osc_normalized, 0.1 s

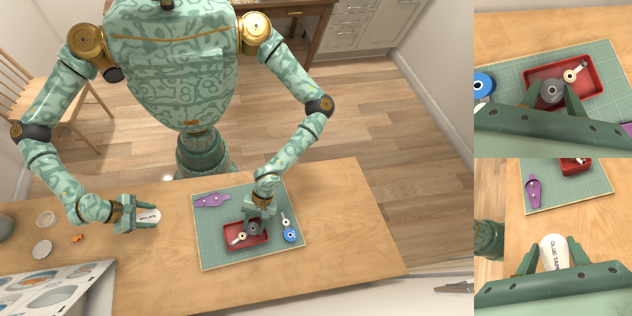R 479 -162 933, -3 61 -79, 100 6 1, 54. L 562 178 891, 53 -24 -81, -41 -91 0, 45. Base. Camera 725 76 1727, -47 9 -88, 15 99 2

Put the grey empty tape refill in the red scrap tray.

[0.000, 0.000, 0.000, 0.000, 0.000, 0.000, 0.20, 0.000, 0.001, -0.003, 0.000, 0.000, 0.000, 0.36, 0.000, 0.000, 0.000]
